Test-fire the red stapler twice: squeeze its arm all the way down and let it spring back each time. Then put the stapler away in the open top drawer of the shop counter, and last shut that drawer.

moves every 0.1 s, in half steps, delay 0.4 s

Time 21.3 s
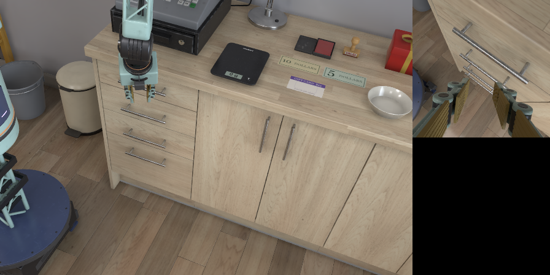C546 R460753547495591541599499515054e463559514

hold
hold
hold
hold
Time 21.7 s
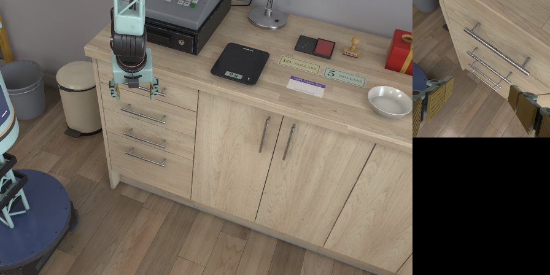C546 R457745541495591541599499515111e457551506

hold
hold
hold
hold
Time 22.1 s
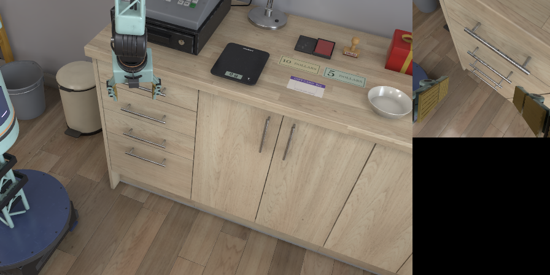C546 R457746541494591541599500515121e456551506

hold
hold
hold
hold
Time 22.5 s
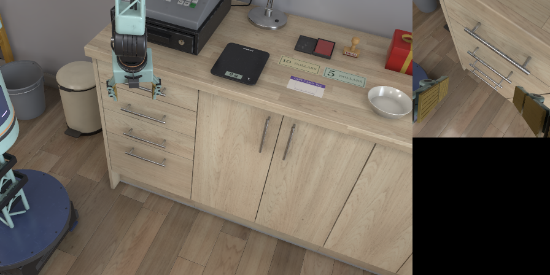C546 R457746541494591541599500515121e456551506

hold
hold
hold
hold
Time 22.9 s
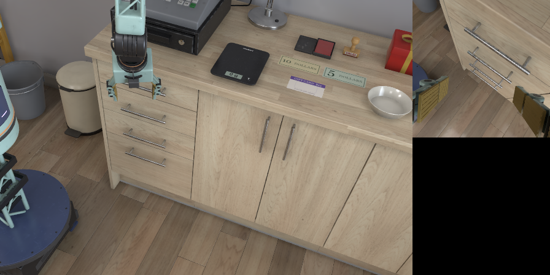C546 R457746541494591541599500515121e456551506

done
